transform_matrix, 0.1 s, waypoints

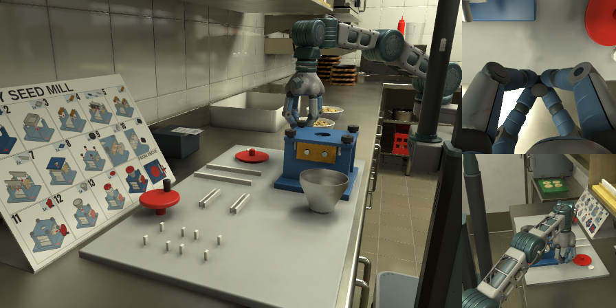R -218 509 955, -2 0 -100, 73 68 -1, 14, tips 0 -16 156, 17 0 156, 0 17 157, -16 0 156. Base. Camera -1268 315 1199, 89 35 -30, 37 -93 1
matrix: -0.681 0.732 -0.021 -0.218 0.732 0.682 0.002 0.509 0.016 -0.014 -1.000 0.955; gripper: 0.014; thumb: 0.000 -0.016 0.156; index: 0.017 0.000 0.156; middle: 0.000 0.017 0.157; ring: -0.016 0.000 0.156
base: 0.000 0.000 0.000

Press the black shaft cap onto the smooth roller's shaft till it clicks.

matrix: -0.638 0.701 -0.319 -0.238 0.736 0.677 0.016 0.475 0.227 -0.224 -0.948 0.963; gripper: 0.000; thumb: 0.000 0.004 0.145; index: -0.017 0.000 0.133; middle: 0.001 -0.017 0.132; ring: 0.016 0.000 0.134
